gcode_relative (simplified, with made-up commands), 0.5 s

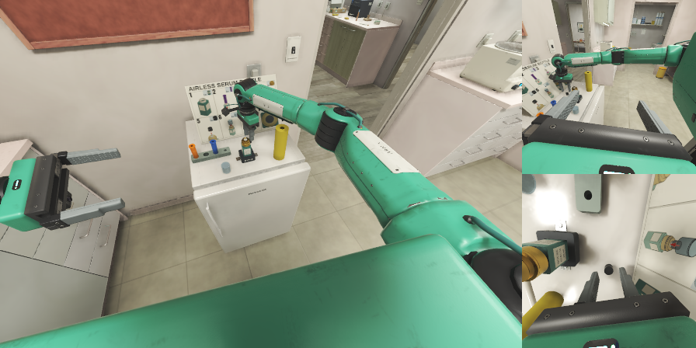R 778 -102 809, 0 0 -100, 94 35 0, 38. L 384 209 1069, 26 -95 -19, -96 -24 -12, 110. Base. Camera 129 -15 1323, 62 -14 -77, -22 -98 0

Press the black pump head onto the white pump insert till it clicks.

T1 G91 G1 X-0.9 Y0.1 Z-15.0 A0.3 B0.2 C0.2 S38.2
